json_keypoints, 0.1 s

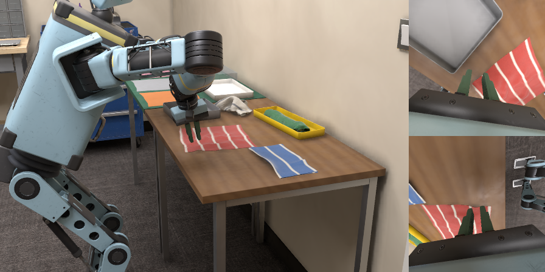R 380 -152 844, 20 16 -97, -98 0 -21, 16. L 457 159 876, 12 -2 -99, 52 -85 8, 25. Base. Camera -27 -1586 1381, 28 90 -34, 95 -30 -1
{"right": {"points": [356.1, -170.6, 959.8, 397.9, -151.8, 847.4, 362.8, -151.8, 840.1]}, "left": {"points": [442.4, 161.2, 994.8, 468.5, 140.3, 877.4, 445.2, 178.1, 874.0]}, "base": [0.0, 0.0, 0.000]}

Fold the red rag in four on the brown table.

{"right": {"points": [356.8, -170.0, 959.8, 398.7, -151.2, 847.4, 363.6, -151.2, 840.1]}, "left": {"points": [442.1, 160.0, 994.7, 468.6, 139.2, 877.4, 446.0, 177.5, 874.0]}}
